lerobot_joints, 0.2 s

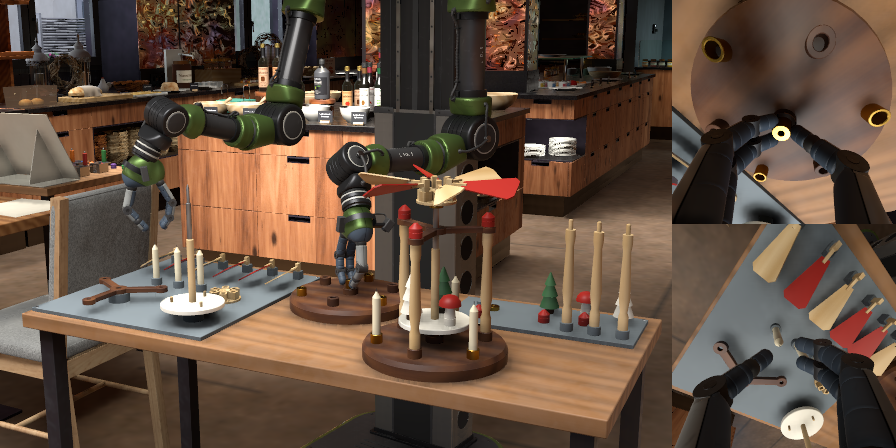R joints 4 11 92 -17 -76 -148, 564 -278 137, -11 8 -99, -80 59 14, 24, tips 0 -21 145, 12 20 146, -12 20 146. L joints -17 -8 100 -34 -79 -100, 437 162 50, 3 -12 -99, 52 85 -8, 12, tips 0 15 144, 12 -15 146, -12 -13 146. Torso joints 751. Base. Camera 1865 1200 539, -78 -59 -21, -60 80 -1
{"right_j1.pos": 4.3, "right_j2.pos": 11.4, "right_j3.pos": 92.3, "right_j4.pos": -16.9, "right_j5.pos": -76.3, "right_j6.pos": -148.1, "right_grip.pos": 19, "right_thumb_x.pos": 0.0, "right_thumb_y.pos": -21.0, "right_thumb_z.pos": 145.2, "right_index_x.pos": 11.5, "right_index_y.pos": 20.5, "right_index_z.pos": 146.3, "right_middle_x.pos": -11.5, "right_middle_y.pos": 20.5, "right_middle_z.pos": 146.3, "left_j1.pos": -16.7, "left_j2.pos": -8.5, "left_j3.pos": 99.7, "left_j4.pos": -33.6, "left_j5.pos": -78.8, "left_j6.pos": -99.5, "left_grip.pos": 9, "left_thumb_x.pos": 0.0, "left_thumb_y.pos": 15.1, "left_thumb_z.pos": 144.4, "left_index_x.pos": 11.5, "left_index_y.pos": -14.9, "left_index_z.pos": 145.9, "left_middle_x.pos": -11.5, "left_middle_y.pos": -12.7, "left_middle_z.pos": 145.7, "t1.pos": 750.7, "forward.pos": 0.0, "left.pos": 0.0, "turn_left.pos": 0.0}

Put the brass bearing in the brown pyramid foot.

{"right_j1.pos": 4.3, "right_j2.pos": 11.3, "right_j3.pos": 92.4, "right_j4.pos": -16.9, "right_j5.pos": -76.3, "right_j6.pos": -148.1, "right_grip.pos": 20, "right_thumb_x.pos": 0.0, "right_thumb_y.pos": -21.3, "right_thumb_z.pos": 145.3, "right_index_x.pos": 11.5, "right_index_y.pos": 20.9, "right_index_z.pos": 146.4, "right_middle_x.pos": -11.5, "right_middle_y.pos": 20.9, "right_middle_z.pos": 146.4, "left_j1.pos": -16.6, "left_j2.pos": -8.5, "left_j3.pos": 100.3, "left_j4.pos": -33.5, "left_j5.pos": -79.2, "left_j6.pos": -100.0, "left_grip.pos": 14, "left_thumb_x.pos": 0.0, "left_thumb_y.pos": 19.1, "left_thumb_z.pos": 144.4, "left_index_x.pos": 11.5, "left_index_y.pos": -18.9, "left_index_z.pos": 145.9, "left_middle_x.pos": -11.5, "left_middle_y.pos": -16.7, "left_middle_z.pos": 145.7, "t1.pos": 750.8, "forward.pos": 0.0, "left.pos": 0.0, "turn_left.pos": 0.0}
